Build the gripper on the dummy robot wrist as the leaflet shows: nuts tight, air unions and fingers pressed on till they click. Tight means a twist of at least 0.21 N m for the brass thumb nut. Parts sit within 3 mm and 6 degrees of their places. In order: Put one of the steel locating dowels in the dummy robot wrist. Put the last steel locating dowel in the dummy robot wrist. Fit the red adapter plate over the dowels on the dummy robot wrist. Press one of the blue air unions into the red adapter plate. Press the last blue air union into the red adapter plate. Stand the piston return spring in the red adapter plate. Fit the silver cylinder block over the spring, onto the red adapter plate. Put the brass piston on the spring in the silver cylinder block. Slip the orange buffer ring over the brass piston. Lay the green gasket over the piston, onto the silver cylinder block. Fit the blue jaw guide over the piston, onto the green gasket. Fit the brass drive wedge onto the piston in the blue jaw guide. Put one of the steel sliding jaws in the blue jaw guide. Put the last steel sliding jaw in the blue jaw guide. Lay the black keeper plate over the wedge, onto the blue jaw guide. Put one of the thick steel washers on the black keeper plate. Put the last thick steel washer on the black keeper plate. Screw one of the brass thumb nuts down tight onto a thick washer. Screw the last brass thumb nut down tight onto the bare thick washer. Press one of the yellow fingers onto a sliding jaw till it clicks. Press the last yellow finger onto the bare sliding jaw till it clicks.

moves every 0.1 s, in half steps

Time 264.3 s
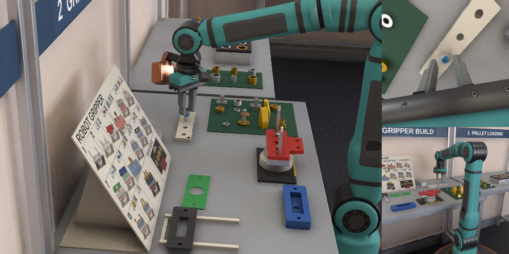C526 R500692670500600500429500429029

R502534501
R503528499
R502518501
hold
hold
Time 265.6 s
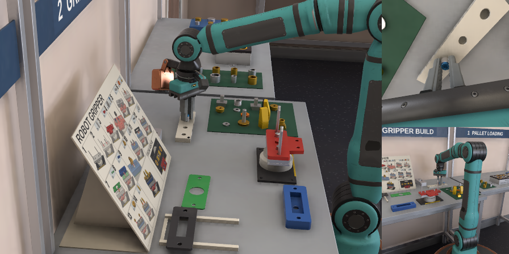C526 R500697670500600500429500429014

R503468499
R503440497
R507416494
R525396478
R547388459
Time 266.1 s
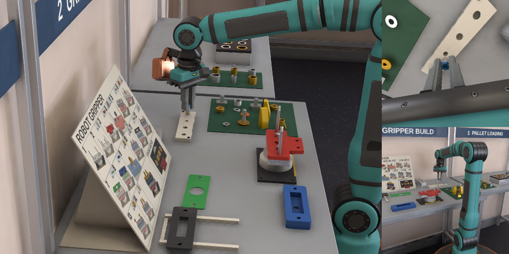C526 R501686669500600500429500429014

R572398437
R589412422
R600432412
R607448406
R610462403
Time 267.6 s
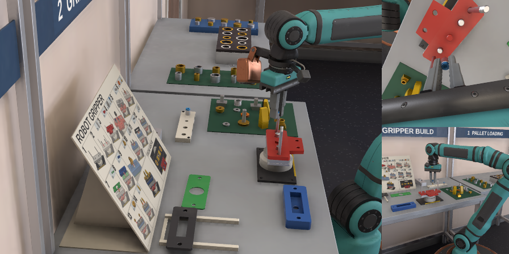C526 R561669615499600501429500429014

R587546422
R563548442
R540542462
R520530483
hold
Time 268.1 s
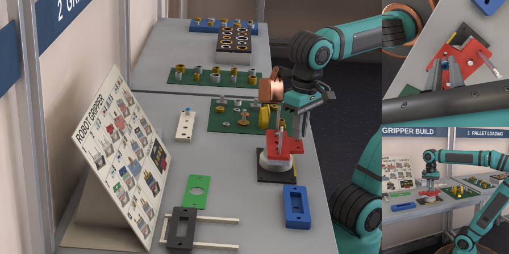C526 R573677604500600500429500429014

R503506497
hold
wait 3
R500500500
R498500499
hold
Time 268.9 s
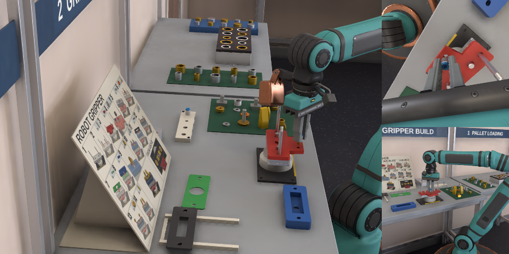C526 R573678603500600500429500429014

hold
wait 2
R502502501
R500506500
R500510500
R500512500
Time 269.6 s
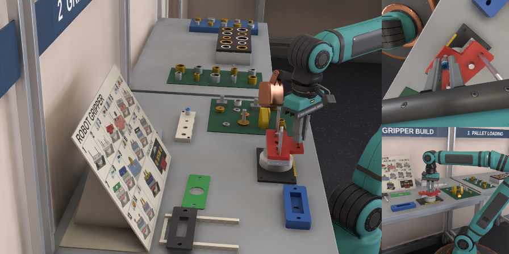C526 R573679603500600500429500429014

R502514501
R502514501
R503514499
R501512498
R501508498
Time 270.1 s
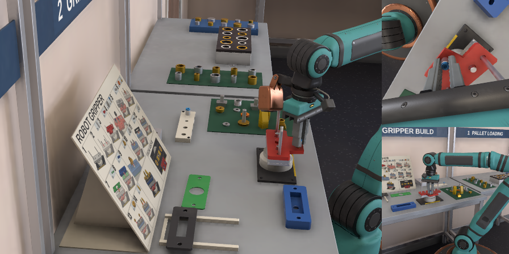C526 R573682603500600500429500429014

hold
hold
R500502500500500506500
R500504500500500511500
R502506501500500515500
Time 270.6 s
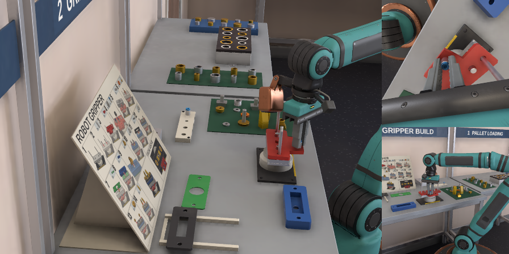C526 R573683603498600500429499429014

R500508500501500518500
R500510500501500518500
R500514500501500518500
R498516499
R498518499
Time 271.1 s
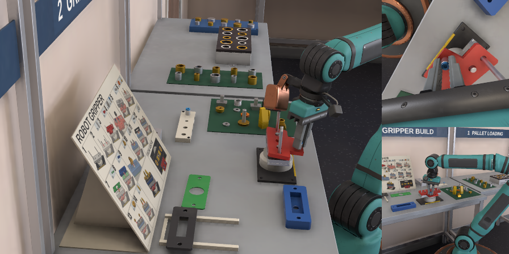C526 R573683603486599501430491429014

R497522501
R496524500
hold
hold
R497514501
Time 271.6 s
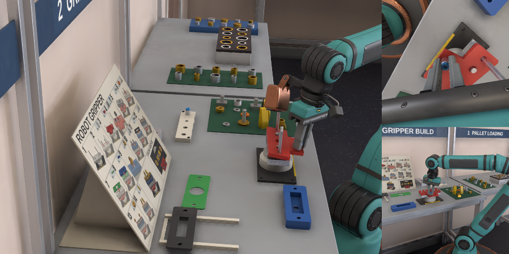C526 R573684603485599500430490429014

R498508499
R498502499500500494500
R498496499501500487500
R498492499500500480500
R498490499500500480500
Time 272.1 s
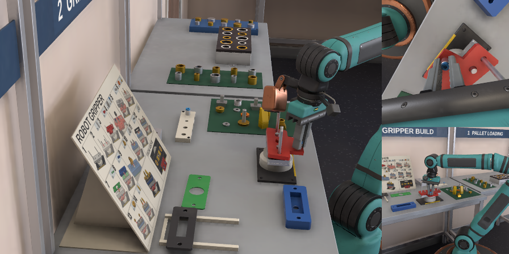C526 R573684603492600500429495429014

R498488499499500482500
R500488500501500487500
hold
hold
R500496500500500500500
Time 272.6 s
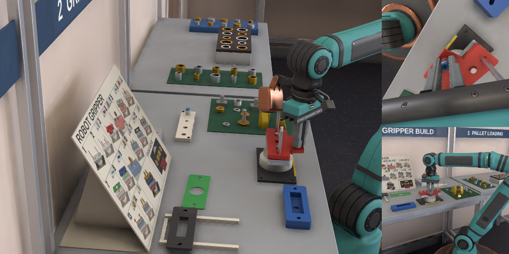C526 R573682603500600500429500429014

R500496500
hold
hold
R500500500
R500502500
hold
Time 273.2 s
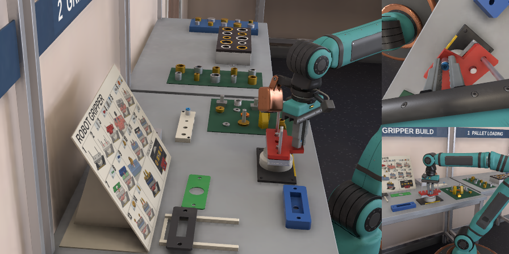C526 R573683603500600500429500429014

hold
hold
R502498501500500500510
hold
hold
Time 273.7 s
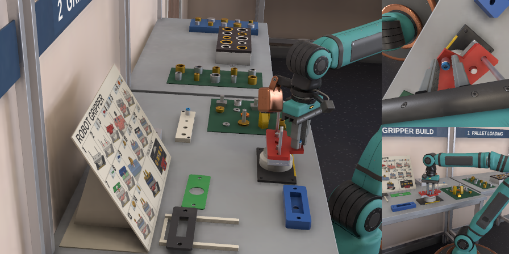C526 R573683603500600500429500429024

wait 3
R501488498
R500472500
R498444504
R491420511
R474404530
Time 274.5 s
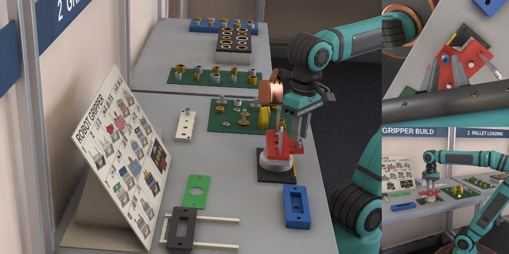C526 R573676604500600500429500429024

R452400552500500500506
R432416574
R418438587
R409464598
R401484606
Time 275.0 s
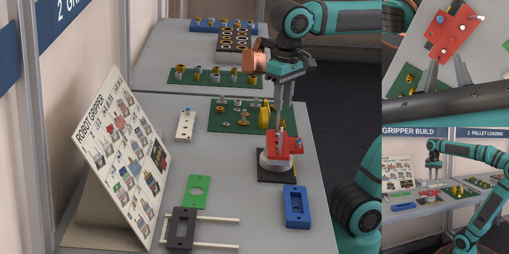C526 R560661617500600499429499429030

R400500610
R399506612
R399512612
R398516613
R399522612
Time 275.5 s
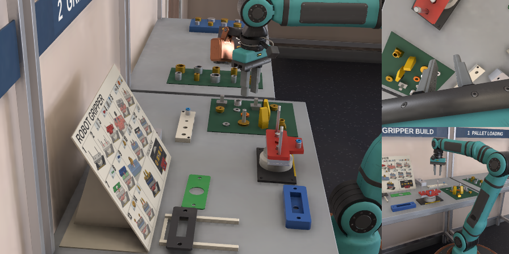C526 R540662639501600498429499429030

R399526612
R400530610
R402536611
R403542607
R406550606
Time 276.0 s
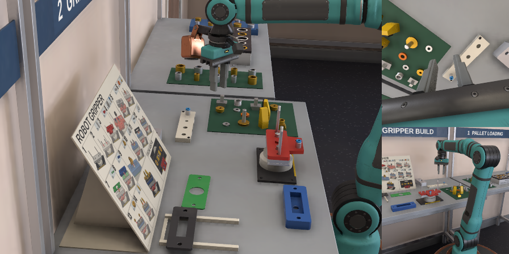C526 R520668661501600499429499429030

R408560600
R412570595
R427582582
R442586567
R463576543
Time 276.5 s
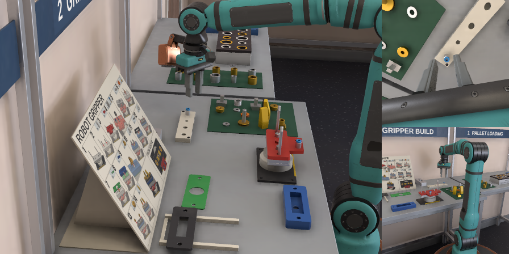C526 R504682679501600499429500429030

R479560524
R492536510
hold
hold
hold
